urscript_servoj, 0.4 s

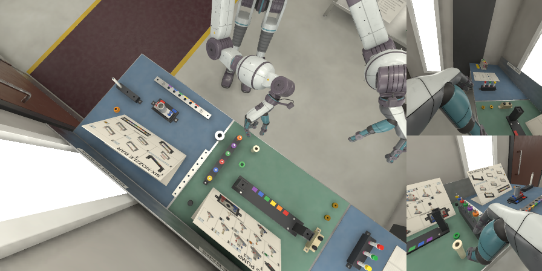R joints 46 -1 -49 98 -29 -102 119, 729 111 971, 61 25 -75, 37 -93 0, 25, tips 21 27 153, 22 89 155, 8 55 93. L joints 52 48 -9 114 19 -101 97, 744 484 1235, 62 -16 -77, -26 -97 -1, 119, tips 21 14 152, 30 -130 154, 6 -130 154. Torso joints 530. Base. Camera 990 -75 2014, -18 -6 -98, -25 97 -1
servoj([0.8059, -0.0224, -0.8491, 1.7100, -0.5138, -1.7763, 2.0855]) # right
rq_move(202) # right
set_thumb([0.021, 0.027, 0.153]) # right
set_index([0.022, 0.089, 0.155]) # right
set_middle([0.008, 0.055, 0.093]) # right
servoj([0.9142, 0.8341, -0.1577, 1.9811, 0.3323, -1.7569, 1.7000]) # left
rq_move(0) # left
set_thumb([0.021, 0.014, 0.152]) # left
set_index([0.030, -0.130, 0.154]) # left
set_middle([0.006, -0.130, 0.154]) # left
set_torso([0.530])
set_base([0.000, 0.000, 0.0000])

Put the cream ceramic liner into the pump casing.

servoj([0.8351, -0.0215, -0.8802, 1.6719, -0.4994, -1.7804, 2.1487]) # right
set_middle([0.008, 0.054, 0.094]) # right
servoj([0.9143, 0.8336, -0.1572, 1.9799, 0.3333, -1.7552, 1.6994]) # left
set_thumb([0.021, 0.014, 0.151]) # left
